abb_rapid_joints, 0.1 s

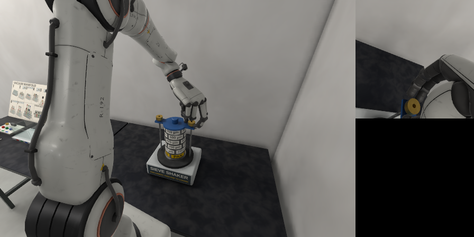R joints -14 19 99 -63 101 96, 565 -2 302, -1 0 -100, -23 -97 0, 37, tips 21 37 177, 34 96 178, 9 96 178, -14 55 91, -30 56 82. Torso joints 583. Base. Camera -13 -227 671, 77 39 -50, 45 -89 0
MoveAbsJ [-14.2,18.5,98.6,-63.3,100.7,95.8], vmax, fine, tool0;
g_MoveTo 37.4;
Set_thumb [21.3,37.0,176.6];
Set_index [33.7,95.6,178.1];
Set_middle [8.8,95.9,177.6];
Set_ring [-14.0,55.3,90.9];
Set_little [-30.5,56.4,81.8];
Set_torso [583.1];
Set_base [0.0,0.0,0.0];

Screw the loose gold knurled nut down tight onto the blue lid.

MoveAbsJ [-15.2,9.1,111.1,-63.3,79.6,86.8], vmax, fine, tool0;
g_MoveTo 37.5;
Set_thumb [20.9,36.6,176.7];
Set_index [33.7,95.7,178.0];
Set_middle [8.8,95.9,177.5];
Set_ring [-14.0,56.3,92.3];
Set_little [-29.9,56.7,83.4];
